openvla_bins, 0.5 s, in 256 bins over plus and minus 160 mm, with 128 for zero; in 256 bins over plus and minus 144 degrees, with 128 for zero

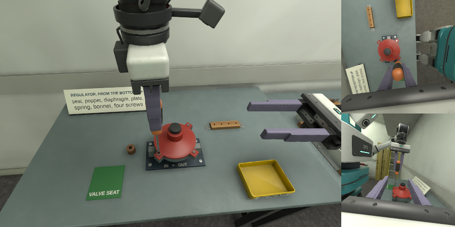R 201 12 335, -100 0 0, 0 -72 70, 71. L -34 11 325, 0 69 72, 13 71 -69, 29. Base. Head 0 46. Camera 489, 0 -70 -72

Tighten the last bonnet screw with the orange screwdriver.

128 128 128 128 128 128 141 130 128 128 128 167 168 0 128 128 128 128 128
